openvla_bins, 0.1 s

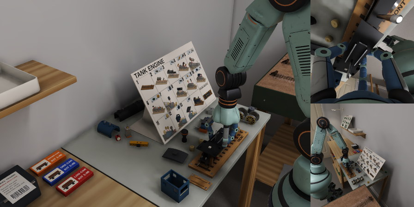R 242 133 1071, 1 87 49, 80 29 -53, 36, tips 0 -43 147, 11 12 147, -13 12 148. Base. Camera 744, -3 -85 -52

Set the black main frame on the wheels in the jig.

128 128 128 128 128 128 80 128 120 129 129 131 128 126 131 128 128 128 128
